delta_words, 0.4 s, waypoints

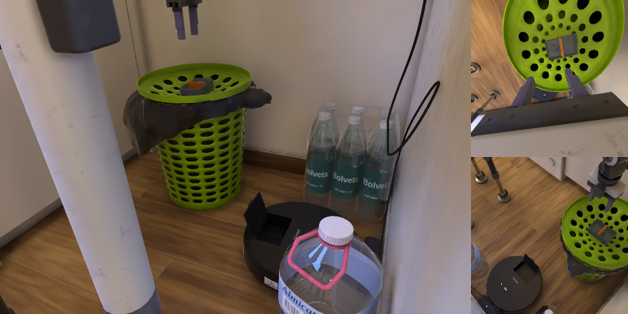R -142 166 1033, 1 100 0, 41 -1 91, 60. Camera 745, -2 49 87, 100 4 0

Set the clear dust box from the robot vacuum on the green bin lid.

done
